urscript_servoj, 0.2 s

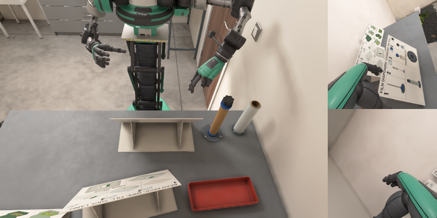R joints -3 26 -10 131 -123 11 -130, 449 -80 488, 36 93 11, 84 -38 39, 96, tips 15 -12 123, 21 106 124, 4 106 125, -13 107 122, -28 104 102. L joints 101 71 -98 95 114 -61 -36, 493 289 379, 0 1 -100, -58 82 0, 96, tips 15 12 123, 23 -106 124, 6 -106 125, -10 -40 66, -21 -39 60. Torso joints 455. Base. Camera 1095 110 987, -60 2 -80, -2 100 4
servoj([-0.0516, 0.4605, -0.1681, 2.2806, -2.1551, 0.1968, -2.2699]) # right
rq_move(0) # right
set_thumb([0.015, -0.012, 0.123]) # right
set_index([0.021, 0.106, 0.124]) # right
set_middle([0.004, 0.106, 0.125]) # right
set_ring([-0.013, 0.107, 0.122]) # right
set_little([-0.028, 0.104, 0.102]) # right
servoj([1.7627, 1.2347, -1.7049, 1.6536, 1.9892, -1.0663, -0.6245]) # left
rq_move(0) # left
set_thumb([0.015, 0.012, 0.123]) # left
set_index([0.023, -0.106, 0.124]) # left
set_middle([0.006, -0.106, 0.125]) # left
set_ring([-0.010, -0.040, 0.066]) # left
set_little([-0.021, -0.039, 0.060]) # left
set_torso([0.455])
set_base([0.000, 0.000, 0.0000])

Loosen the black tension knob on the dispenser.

servoj([-0.0539, 0.4598, -0.1669, 2.2831, -2.1562, 0.1974, -2.2699]) # right
servoj([1.7634, 1.2365, -1.7048, 1.6564, 1.9884, -1.0666, -0.6233]) # left
set_ring([-0.011, -0.041, 0.066]) # left
set_base([0.036, -0.002, 0.0761])
